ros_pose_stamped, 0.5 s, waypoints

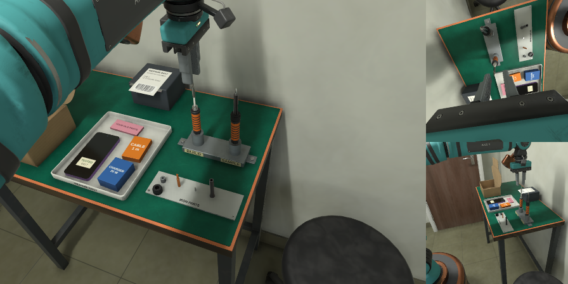R 759 -13 223, 0 -1 -100, -100 9 0, 26. Camera 238 -217 582, 67 21 -71, 27 -96 -3
pose: {position: {x: 0.7588, y: -0.0134, z: 0.2230}, orientation: {x: 0.673, y: -0.740, z: 0.003, w: 0.001}}
gripper: {position: 0.0263}

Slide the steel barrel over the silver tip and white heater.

pose: {position: {x: 0.6476, y: -0.0732, z: 0.1322}, orientation: {x: 0.673, y: -0.740, z: 0.003, w: 0.001}}
